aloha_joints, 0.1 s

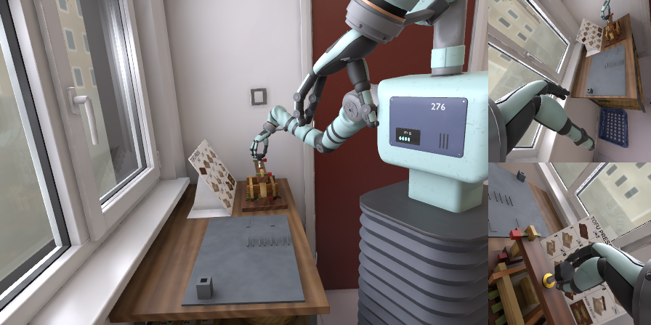R joints -13 48 78 73 109 -122 -20, 139 -733 217, 7 -2 -100, 100 1 7, 35, tips 11 21 106, 20 69 107, 2 68 110. L joints 102 68 -68 91 147 -85 4, 479 138 494, 0 0 -100, -34 94 0, 81, tips 13 10 103, 18 -89 104, 3 -90 105. Torso joints 317. Base. Camera 772 461 557, -40 -88 -27, -90 43 -8
[1.778, 1.182, -1.182, 1.587, 2.573, -1.485, 0.062, 1.00, 0.013, 0.010, 0.103, 0.018, -0.089, 0.104, 0.003, -0.090, 0.105, -0.234, 0.840, 1.365, 1.275, 1.896, -2.125, -0.347, 0.43, 0.011, 0.021, 0.106, 0.020, 0.069, 0.107, 0.002, 0.068, 0.110, 0.317, 0.000, 0.000, 0.000]

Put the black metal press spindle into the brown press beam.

[1.780, 1.182, -1.182, 1.587, 2.574, -1.487, 0.063, 1.00, 0.013, 0.010, 0.103, 0.018, -0.089, 0.104, 0.003, -0.090, 0.105, -0.222, 0.835, 1.371, 1.266, 1.882, -2.128, -0.360, 0.25, 0.011, 0.031, 0.104, 0.020, 0.064, 0.107, 0.002, 0.064, 0.108, 0.317, 0.000, 0.000, 0.000]
